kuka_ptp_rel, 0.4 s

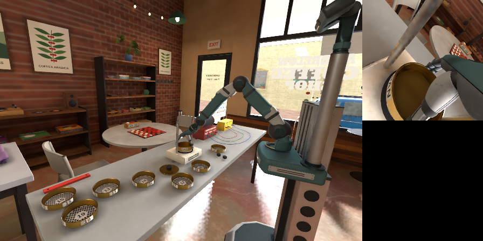R joints 7 38 106 0 0, 649 -60 90, -1 0 -100, 99 -13 -1, 96, tips 15 -22 118, 21 114 120, 4 113 122. Torso joints 594. Base. Camera 246 1019 550, 37 -90 -22, -92 -38 4

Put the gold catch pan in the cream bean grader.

PTP_REL {A1 0.03, A2 0.97, A3 -0.13, A4 -1.50, A5 0.09}
